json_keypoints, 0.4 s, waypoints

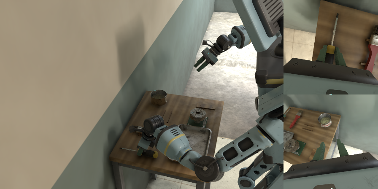R 434 -356 188, 65 32 -69, 48 -87 5, 39. L 600 228 26, 37 -2 -93, -4 -100 0, 26. Base. Camera 209 1133 1053, 30 -76 -57, -94 -33 -7
{"right": {"points": [356.2, -394.9, 271.4, 419.5, -330.8, 186.9, 447.9, -382.0, 189.7]}, "left": {"points": [555.3, 230.1, 137.9, 598.9, 205.0, 26.5, 600.5, 251.2, 26.4]}, "base": [0.0, 0.0, 0.000]}

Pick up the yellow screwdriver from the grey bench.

{"right": {"points": [359.6, -345.6, 306.3, 402.2, -270.2, 216.6, 456.3, -303.2, 240.0]}, "left": {"points": [537.6, 207.0, 197.7, 580.0, 194.6, 85.7, 580.1, 214.6, 85.3]}, "base": [0.1, 0.0, 0.000]}
